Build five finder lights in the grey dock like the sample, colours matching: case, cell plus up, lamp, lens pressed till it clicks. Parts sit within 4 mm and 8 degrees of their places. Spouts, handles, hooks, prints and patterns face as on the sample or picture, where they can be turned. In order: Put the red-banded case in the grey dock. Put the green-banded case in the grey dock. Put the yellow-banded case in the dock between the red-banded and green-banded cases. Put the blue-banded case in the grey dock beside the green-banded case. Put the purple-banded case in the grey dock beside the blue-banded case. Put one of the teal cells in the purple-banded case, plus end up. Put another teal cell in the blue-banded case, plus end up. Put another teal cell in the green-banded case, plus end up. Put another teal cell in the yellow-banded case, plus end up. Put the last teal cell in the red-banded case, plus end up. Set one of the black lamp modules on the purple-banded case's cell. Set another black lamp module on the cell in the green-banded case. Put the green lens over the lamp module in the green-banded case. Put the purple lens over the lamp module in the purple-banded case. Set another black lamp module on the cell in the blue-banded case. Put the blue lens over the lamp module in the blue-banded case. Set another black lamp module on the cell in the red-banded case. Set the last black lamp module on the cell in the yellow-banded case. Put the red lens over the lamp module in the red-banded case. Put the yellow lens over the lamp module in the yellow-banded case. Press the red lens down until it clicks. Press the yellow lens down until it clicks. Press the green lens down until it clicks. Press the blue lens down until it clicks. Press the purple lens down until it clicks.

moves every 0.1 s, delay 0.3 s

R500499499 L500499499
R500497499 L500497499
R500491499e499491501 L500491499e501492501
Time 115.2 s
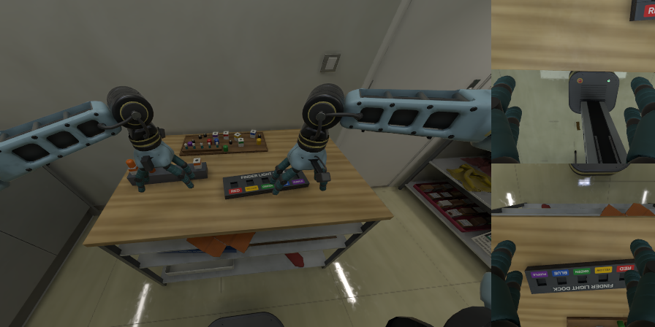C543 R536587323500600500401500489112t519434631i519566631m481566631r481434631e602525285 L444589327500600500599500511111t519566631i519434631m481434631r481566631e391544273 E494543

R500485499e499485501 L500485499e501485501
R500483499e499482501 L500483499e500482501
R500488498 L500488498
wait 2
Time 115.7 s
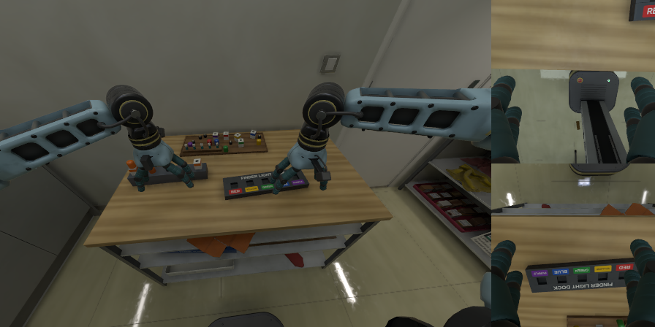C543 R536586323500600500401500489112t519434631i519566631m481566631r481434631e602525285 L444589327500600500599500511111t519566631i519434631m481434631r481566631e391544273 E494543

hold
hold
B500500497
B501501490
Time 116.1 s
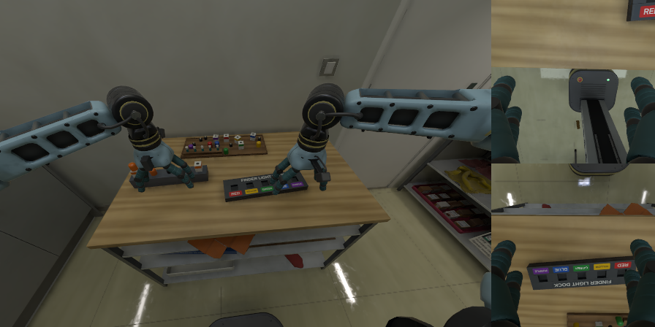C543 R536587323500600500401500489112t519434631i519566631m481566631r481434631e602525285 L444589327500600500599500511111t519566631i519434631m481434631r481566631e391544273 E494543

B502503482
B504504474
B505505466
B506506459
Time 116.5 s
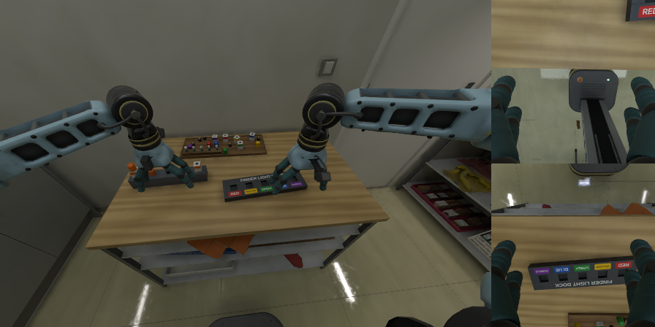C543 R536586323500600500401500489112t519434631i519566631m481566631r481434631e602525285 L444589327500600500599500511111t519566631i519434631m481434631r481566631e391544273 E494543

B506507452
B507507446
B508508439
B509509434
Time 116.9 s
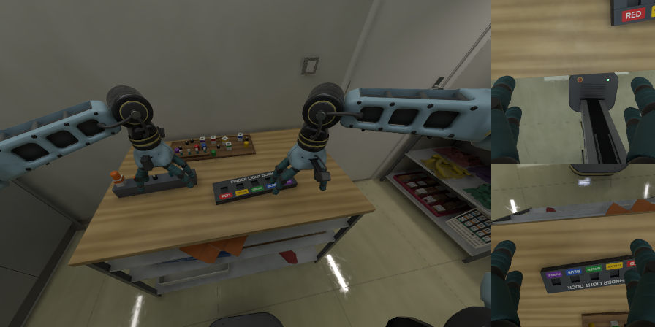C543 R536587323500600500401500489112t519434631i519566631m481566631r481434631e602525285 L444589327500600500599500511111t519566631i519434631m481434631r481566631e391544273 E494543

B509510429
B510510425
B511511421
B511511418
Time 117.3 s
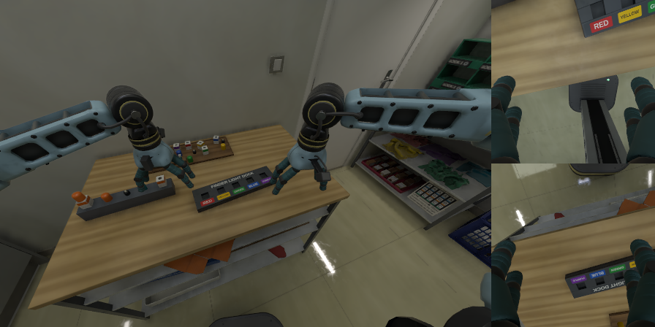C543 R536586323500600500401500489112t519434631i519566631m481566631r481434631e602525285 L444589327500600500599500511111t519566631i519434631m481434631r481566631e391544273 E494543

B511511416
B511511414
B512512413
B512512413
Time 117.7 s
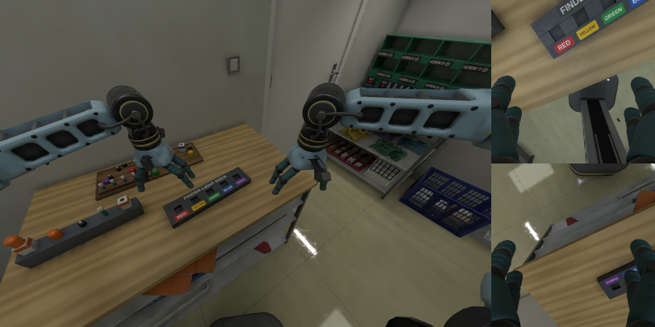C543 R536586323500600500401500489112t519434631i519566631m481566631r481434631e603525285 L444589327500600500599500511111t519566631i519434631m481434631r481566631e391544273 E494543

B512512414
B511511415
B511511417
B511511420
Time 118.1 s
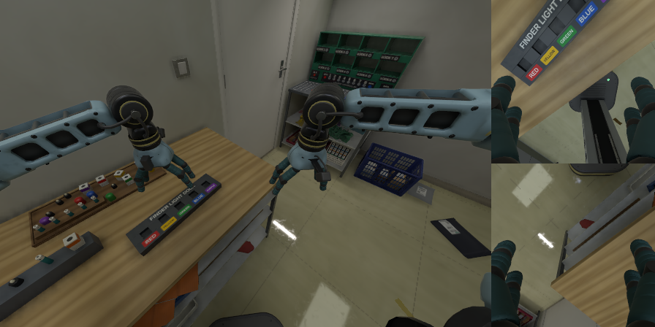C543 R536586323500600500401500489112t519434631i519566631m481566631r481434631e602525285 L444589327500600500599500511111t519566631i519434631m481434631r481566631e391544273 E494543

B510510424
B510510428
B509509433
B508509439
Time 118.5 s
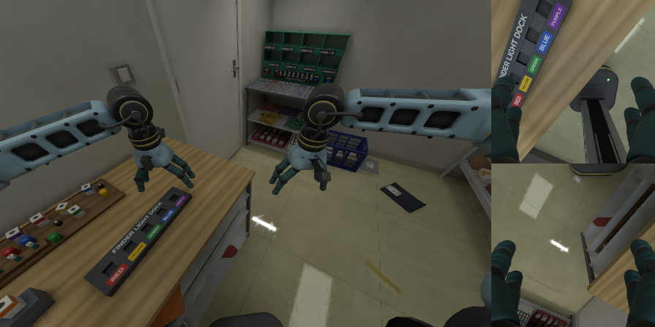C543 R536586323500600500401500489112t519434631i519566631m481566631r481434631e602525285 L444589327500600500599500511111t519566631i519434631m481434631r481566631e391544273 E494543

B507507445
B506507451
B506506457
B505505465
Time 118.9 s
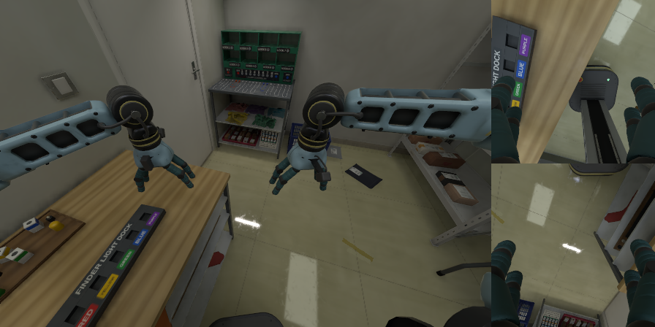C543 R536587323500600500401500489112t519434631i519566631m481566631r481434631e603525285 L444589327500600500599500511111t519566631i519434631m481434631r481566631e391544273 E494543

B504504473
B502503480
B501502488
hold
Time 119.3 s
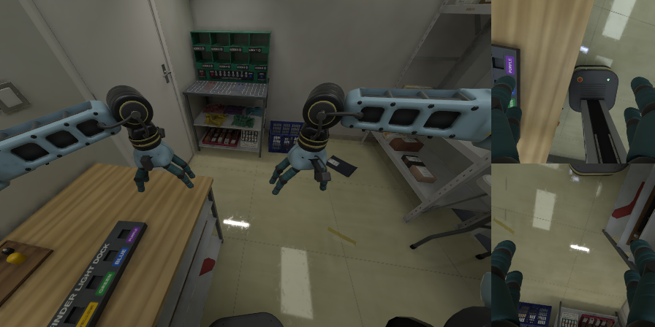C543 R536586323500600500401500489112t519434631i519566631m481566631r481434631e602525285 L444589327500600500599500511111t519566631i519434631m481434631r481566631e391544273 E494543

hold
hold
hold
hold
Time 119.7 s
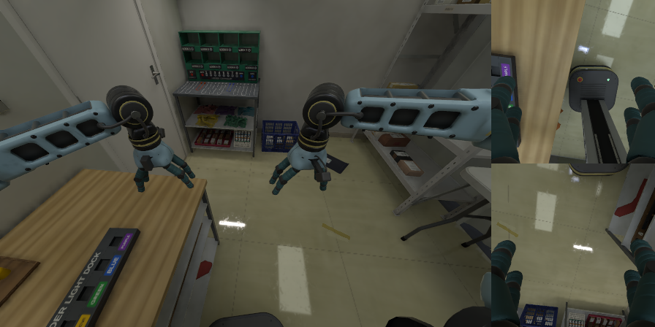C543 R536586323500600500401500489112t519434631i519566631m481566631r481434631e602525285 L444589327500600500599500511111t519566631i519434631m481434631r481566631e391544273 E494543

E509500
E531502
E562503
E595505
